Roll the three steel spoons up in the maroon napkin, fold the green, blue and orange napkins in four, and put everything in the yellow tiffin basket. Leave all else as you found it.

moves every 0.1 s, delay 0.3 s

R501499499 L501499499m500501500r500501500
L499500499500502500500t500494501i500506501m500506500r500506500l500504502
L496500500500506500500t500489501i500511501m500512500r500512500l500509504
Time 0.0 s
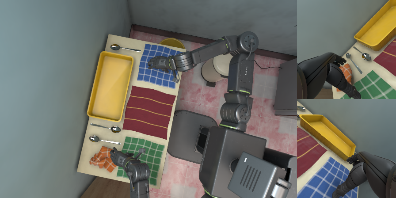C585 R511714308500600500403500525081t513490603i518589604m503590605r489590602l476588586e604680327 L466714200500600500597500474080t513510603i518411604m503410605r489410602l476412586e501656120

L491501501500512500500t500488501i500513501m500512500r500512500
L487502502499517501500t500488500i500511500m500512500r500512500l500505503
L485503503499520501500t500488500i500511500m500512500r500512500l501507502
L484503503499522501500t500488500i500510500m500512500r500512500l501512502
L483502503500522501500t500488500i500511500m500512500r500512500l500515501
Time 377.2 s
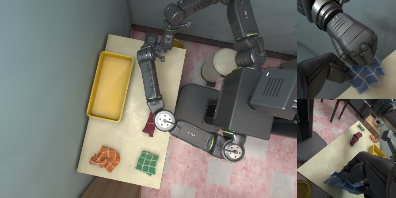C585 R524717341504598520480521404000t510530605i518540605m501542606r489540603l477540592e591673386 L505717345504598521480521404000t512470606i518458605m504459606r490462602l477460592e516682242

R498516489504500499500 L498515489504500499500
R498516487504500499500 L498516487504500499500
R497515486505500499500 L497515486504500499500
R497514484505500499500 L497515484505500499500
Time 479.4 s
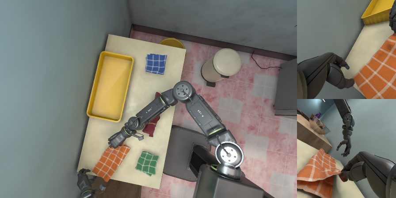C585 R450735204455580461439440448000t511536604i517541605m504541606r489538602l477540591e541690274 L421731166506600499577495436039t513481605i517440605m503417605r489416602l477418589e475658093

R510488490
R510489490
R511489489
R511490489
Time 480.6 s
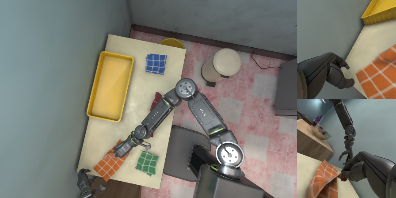C585 R460725194455580461439440447000t511536604i517541605m504541606r489538602l477540591e543687276 L421731166506600499577495436039t513481605i517440605m503417605r489416602l477418589e475658094

R512499486
R512500486
R512501486
R512502486e498506497
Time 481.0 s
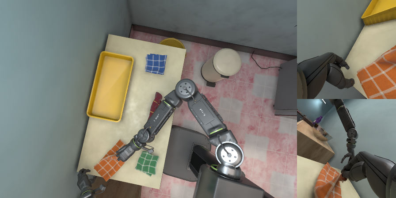C585 R463725189455580461439440448000t511536604i517541605m504541606r489538602l477540591e543688276 L421731166506600499577495436039t513481605i517440605m503417605r489416602l477418589e475658094

R511502488
R510503489
R508502492
R506502493
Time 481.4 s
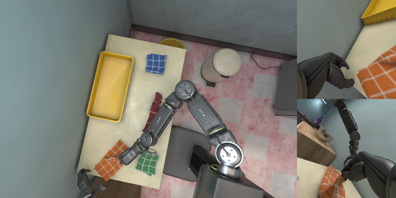C585 R466725186455580461439440447000t511536604i517541605m504541606r489538602l477540591e543691275 L421731166506600499577495436039t513481605i517440605m503417605r489416602l477418589e475658094

hold
R502500498
hold
hold
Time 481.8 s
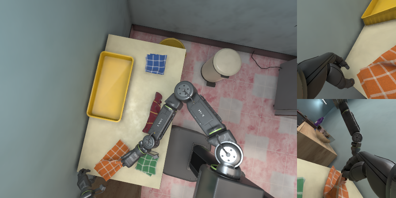C585 R469726182455580461439440447000t511536604i517541605m504541606r489538602l477540591e543692274 L421731166506600499577495436039t513481605i517440605m503417605r489416602l477418589e475658093

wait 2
R503501501
R505502502
R507504505
R509506506
R509507508
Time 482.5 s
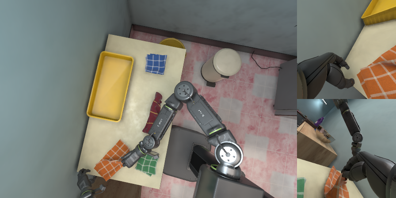C585 R470726182455580461439440447000t511536604i517541605m504541606r489538602l477540591e543693274 L421731166506600499577495436039t513481605i517440605m503417605r489416602l477418589e475658093

R509508509
R507508510
R505508511
R502508511
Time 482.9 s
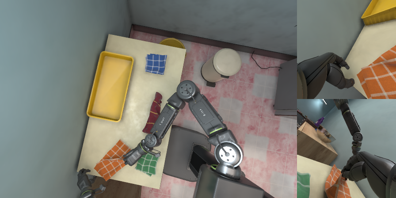C585 R472728184455580461439440448000t511536604i517541605m504541606r489538602l477540591e546694275 L421731166506600499577495436039t513481605i517440605m503417605r489416602l477418589e475658093

R499508512500499500500
R497508512
R496508511500498500500
R495507511
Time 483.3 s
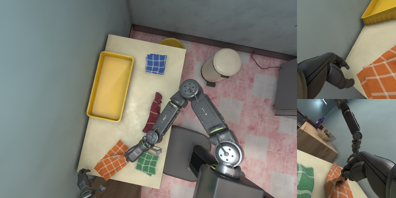C585 R473731188455580461440440447000t511536604i517541605m504541606r489538602l477540591e550695276 L421731166506600499577495436039t513481605i517440605m503417605r489416602l477418589e475658093

R495507511500498500500
R495506509
R495506508
R496504506500499500500
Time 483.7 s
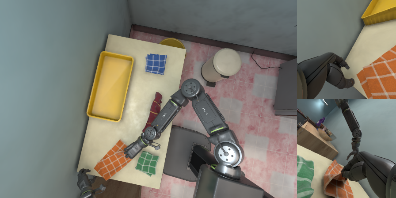C585 R472734192456580460440440446000t511536604i517541605m504541606r489538602l477540591e552695277 L421731166506600499577495436039t513481605i517440605m503417605r489416602l477418589e475658093

R497503505
hold
hold
hold
